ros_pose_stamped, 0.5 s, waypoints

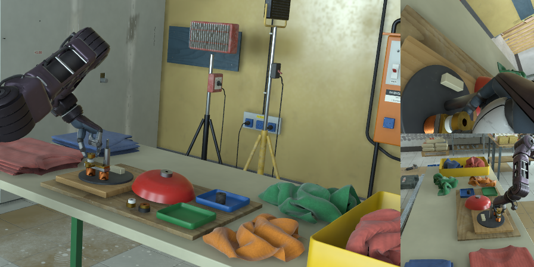R 503 4 104, -14 -22 -96, 84 -54 0, 11, tips 12 23 105, 13 55 105, 6 38 53, -9 35 48, -18 35 43. Base. Camera -644 -1062 505, 84 51 -20, 53 -84 7
pose: {position: {x: 0.5026, y: 0.0041, z: 0.1035}, orientation: {x: 0.870, y: 0.475, z: -0.116, w: 0.065}}
gripper: {position: 0.0108}
thumb: {thumb_x: 0.0123, thumb_y: 0.0230, thumb_z: 0.1045}
index: {index_x: 0.0125, index_y: 0.0547, index_z: 0.1052}
middle: {middle_x: 0.0058, middle_y: 0.0381, middle_z: 0.0529}
ring: {ring_x: -0.0087, ring_y: 0.0351, ring_z: 0.0475}
little: {little_x: -0.0182, little_y: 0.0348, little_z: 0.0430}
base: {forward: 0.0000, left: 0.0000, turn_left: 0.000}

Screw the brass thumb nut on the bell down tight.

pose: {position: {x: 0.5019, y: 0.0051, z: 0.1045}, orientation: {x: 0.915, y: 0.381, z: -0.120, w: 0.054}}
gripper: {position: 0.0000}
thumb: {thumb_x: 0.0141, thumb_y: 0.0356, thumb_z: 0.1011}
index: {index_x: 0.0147, index_y: 0.0414, index_z: 0.1011}
middle: {middle_x: 0.0058, middle_y: 0.0382, middle_z: 0.0528}
ring: {ring_x: -0.0086, ring_y: 0.0360, ring_z: 0.0465}
little: {little_x: -0.0179, little_y: 0.0348, little_z: 0.0429}
base: {forward: 0.0001, left: 0.0001, turn_left: 0.000}
